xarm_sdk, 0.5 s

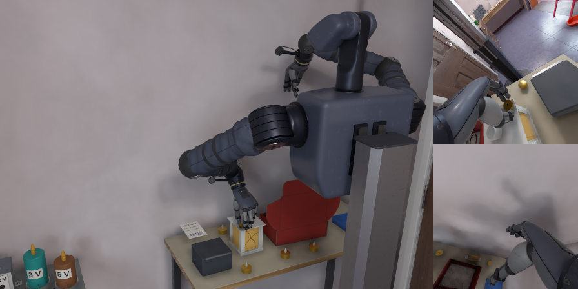R 551 -124 1378, 0 0 -100, 98 -20 0, 96, tips 15 -12 123, 21 106 124, 4 106 125, -13 107 122, -28 104 102. L 403 143 916, 1 0 -100, 99 17 1, 27, tips 15 -26 124, 23 -68 125, 6 -68 125, -10 -40 66, -21 -39 60. Camera -878 737 1721, 88 -34 -33, -36 -93 0
right.set_servo_cartesian([550.8, -123.9, 1377.8, -179.9, -0.1, 78.6])
right.set_gripper_position(850)
right.move_thumb(14.9, -12.0, 123.1)
right.move_index(21.1, 105.7, 124.2)
right.move_middle(3.9, 106.3, 125.3)
right.move_ring(-12.5, 106.7, 121.6)
right.move_little(-28.1, 104.4, 102.2)
left.set_servo_cartesian([402.6, 142.8, 916.1, 179.6, -0.1, 99.9])
left.set_gripper_position(235)
left.move_thumb(14.9, -26.2, 124.2)
left.move_index(23.5, -67.9, 124.9)
left.move_middle(6.4, -67.7, 125.2)
left.move_ring(-9.7, -40.3, 66.4)
left.move_little(-21.4, -38.9, 59.6)

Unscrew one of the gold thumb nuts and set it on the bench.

right.set_servo_cartesian([551.1, -124.0, 1377.7, -179.9, -0.1, 78.6])
left.set_servo_cartesian([402.7, 141.8, 914.8, 179.6, -0.2, 100.0])
left.set_gripper_position(234)
left.move_thumb(14.6, -26.5, 124.3)
left.move_middle(6.5, -67.8, 125.2)
left.move_ring(-9.8, -39.7, 65.9)
left.move_little(-21.2, -38.9, 59.7)
